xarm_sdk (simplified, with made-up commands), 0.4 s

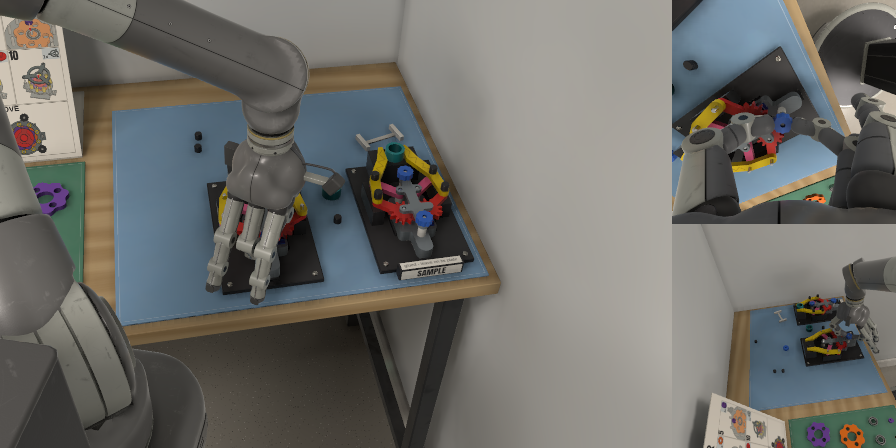R 473 -100 862, -4 2 -100, -97 25 5, 19, tips 0 -24 157, 30 96 176, 0 19 159, -30 108 170. Base. Camera -263 -258 1658, 70 6 -71, 14 -99 5
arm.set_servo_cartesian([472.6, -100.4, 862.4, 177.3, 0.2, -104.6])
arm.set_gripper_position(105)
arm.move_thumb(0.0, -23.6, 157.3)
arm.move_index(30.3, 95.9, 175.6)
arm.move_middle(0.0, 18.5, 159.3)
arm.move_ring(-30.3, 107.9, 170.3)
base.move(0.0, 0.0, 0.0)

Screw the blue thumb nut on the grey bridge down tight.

arm.set_servo_cartesian([474.0, -99.5, 861.7, 177.0, 0.3, -133.2])
arm.set_gripper_position(96)
arm.move_thumb(0.0, -24.6, 157.4)
arm.move_index(30.3, 95.7, 174.8)
arm.move_middle(0.0, 18.6, 158.4)
arm.move_ring(-30.3, 108.6, 169.8)
base.move(-0.1, 0.0, 0.0)
